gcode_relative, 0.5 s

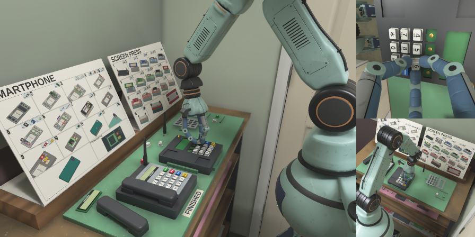R 352 -66 68, -25 17 -95, 78 -54 -31, 13, tips 0 -14 147, 13 7 147, -13 7 147. Base. Camera 159 755 526, 29 -86 -41, -95 -32 2

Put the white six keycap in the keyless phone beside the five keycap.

G91 G1 X-0.8 Y0.0 Z-8.0 A1.4 B0.7 C0.5 S0.0
